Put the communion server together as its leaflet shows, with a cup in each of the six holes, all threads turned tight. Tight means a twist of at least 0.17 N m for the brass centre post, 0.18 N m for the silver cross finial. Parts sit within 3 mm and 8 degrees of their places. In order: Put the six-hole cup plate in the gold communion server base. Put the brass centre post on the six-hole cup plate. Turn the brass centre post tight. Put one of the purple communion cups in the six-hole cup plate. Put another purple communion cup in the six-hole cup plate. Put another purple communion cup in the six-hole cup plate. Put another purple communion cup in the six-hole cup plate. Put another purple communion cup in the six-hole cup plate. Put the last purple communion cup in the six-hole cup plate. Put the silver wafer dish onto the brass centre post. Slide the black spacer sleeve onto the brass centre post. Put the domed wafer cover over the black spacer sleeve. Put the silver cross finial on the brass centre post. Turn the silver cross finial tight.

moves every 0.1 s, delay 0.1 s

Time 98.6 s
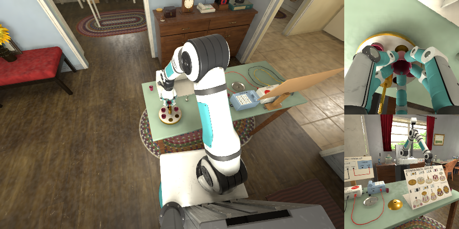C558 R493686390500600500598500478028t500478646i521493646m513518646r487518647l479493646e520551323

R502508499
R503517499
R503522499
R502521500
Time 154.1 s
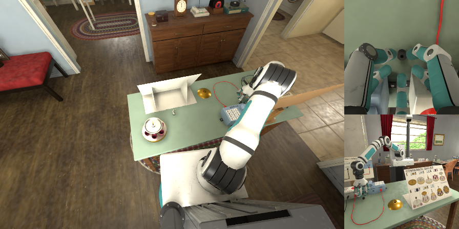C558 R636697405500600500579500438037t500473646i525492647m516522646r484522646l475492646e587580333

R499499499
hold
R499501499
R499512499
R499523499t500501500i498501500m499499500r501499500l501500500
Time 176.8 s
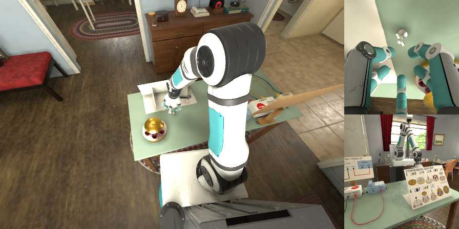C558 R500681377496600509426503433045t500469647i529491647m518525647r482525647l471490647e525542312

R506512505493498497500
R502504501498499499500
hold
hold
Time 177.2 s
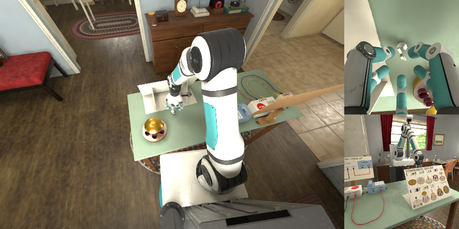C558 R502686379500600500428500430045t500469647i529491647m518525647r482525647l471490647e524545317

R502510499
R503521499
R503526499
R502525499
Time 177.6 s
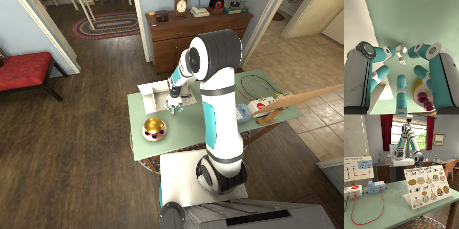C558 R503691379500600500428500430045t500469647i529491647m518525647r482525647l471490647e523548320

R501525499
R501524499t500502500i498501500m499498500r501498500l502501500
R501518499t500506500i495502500m496495500r504495500l505502500
R501510499t500509500i491503500m495493500r505493500l508503500
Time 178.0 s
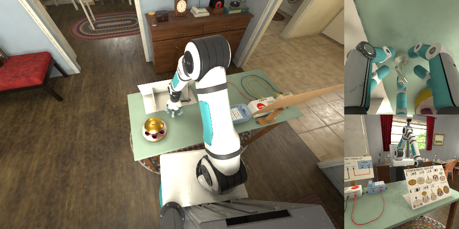C558 R503703379500600500428500430044t500470647i528491647m518524647r482524647l471491647e521555327

R501504499t500511500i489503500m493491500r507491500l510503500
Rt500506500m496495500l509503500
Rt500507497i491503496m494492496r506492496l509503496
Rt500514492i482506489m488484489r512484489l519506489
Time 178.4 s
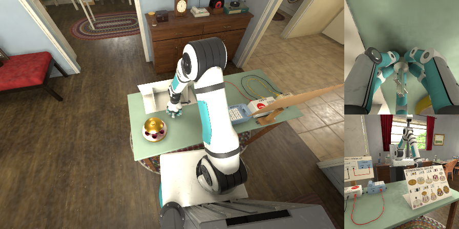C558 R503705379500600500428500431023t500480647i518494647m512516647r489516647l481494647e521556328

Rt500519489i476508483m484478483r515479483l525508483
Rt500515492i481506488m487482487r512483487l520507488
R501497499t500513493i482505489m488483488r512484488l518507489
R500486499
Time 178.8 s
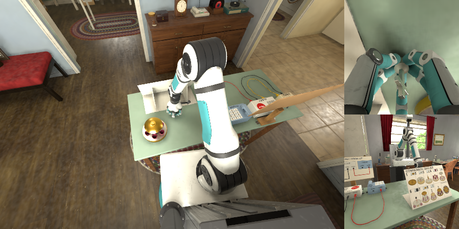C558 R503705379500600500428500431018t500483645i516495645m511514646r490514645l484494645e521555327

R498474496500499500500
R490467488500497500500
R482465479500494500500
R477465475500492500500t500515491i479506487m486482486r513482486l520509487
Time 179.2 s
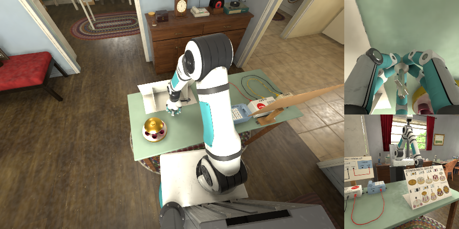C558 R500694376500600500430500428018t500483645i516495645m511514646r490514645l484494645e521547318

R475466474499491500500t500517490i477506485m484480484r515480484l522510485
R474468473499491500500t500519488i474507482m482478481r516478481l525510482
R472470472500490500500t500519489
R471472472500490500500i475507483
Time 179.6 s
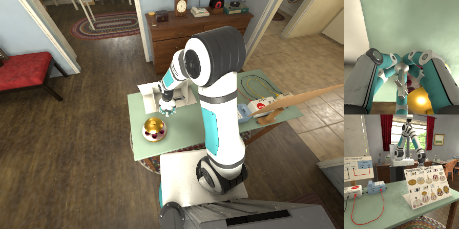C558 R490682366500600500439500421018t500483645i515495645m510514646r490514645l484494645e520541308

R470474471499489500500r516478482
R470477469499489501500
R472482468499489501500
R477489470499490500500
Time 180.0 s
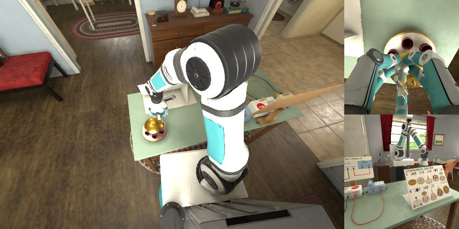C558 R475670352500600501454501411018t500484645i515496645m510514645r490514645l484494645e520535294

R482495475499492500500i475506483l524511483
R490499486500495501500
R497499495
hold
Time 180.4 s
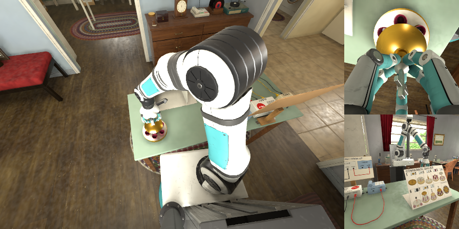C558 R469668344500600501463501407018t500484645i515496645m510514645r490514645l484494645e519534291

hold
R502503500
R502505501
R502505500
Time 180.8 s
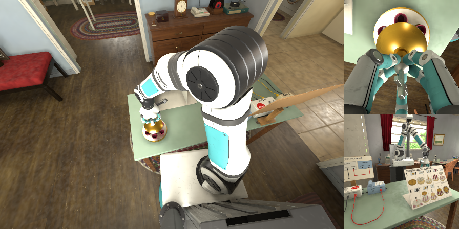C558 R469669344500600500463500407018t500484645i515496645m510514645r490514645l484494645e518534292

R502504500
R501504499
R501503499t500519488i475505483l524512482
hold
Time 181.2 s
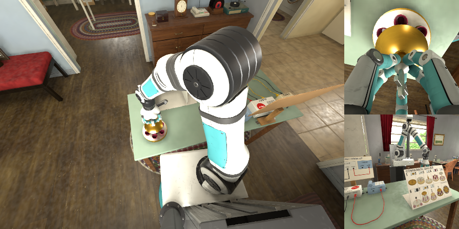C558 R469672344500600500463500407018t500484645i515496645m510514645r490514645l484494645e517535293

hold
hold
R501501499
R501503499
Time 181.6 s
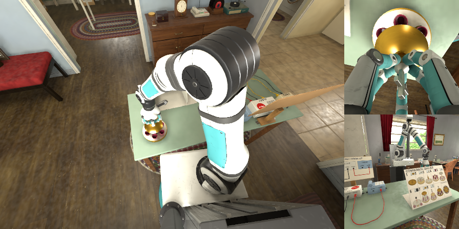C558 R469672344500600500463500407018t500484645i515495645m510514646r490514645l484495645e517535293

R501503500
R501501500500504500500
R501500500500522500500
R501500500500541500500
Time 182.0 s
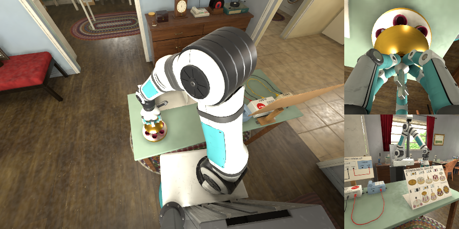C558 R469673344500600500451500413018t500484645i515495645m511514646r490514645l484495645e517535294

R501500500500551500500
R501500500500553500500
R501500500500554500500m480478480l524511483
R501500500500554500500
